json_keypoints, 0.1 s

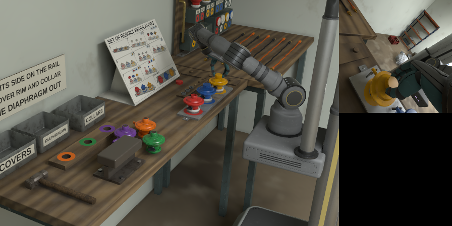R 408 -145 90, 0 -1 -100, -98 -22 1, 26, tips 12 20 104, 20 57 105, 5 59 105. Base. Camera -254 1806 850, 38 -82 -42, -90 -43 4
{"arm": {"points": [408.8, -144.4, 209.7, 430.8, -140.2, 89.5, 385.8, -150.4, 89.8], "thumb": [12.3, 19.5, 104.3], "index": [19.9, 57.3, 105.3], "middle": [5.2, 59.2, 105.0]}, "base": [0.0, 0.0, 0.000]}

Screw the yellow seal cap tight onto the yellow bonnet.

{"arm": {"points": [408.2, -144.3, 210.4, 430.6, -139.5, 90.4, 385.4, -150.1, 90.5], "thumb": [12.3, 18.4, 104.3], "index": [19.9, 58.4, 105.3], "middle": [5.2, 60.3, 104.9]}, "base": [-0.1, 0.0, 0.000]}
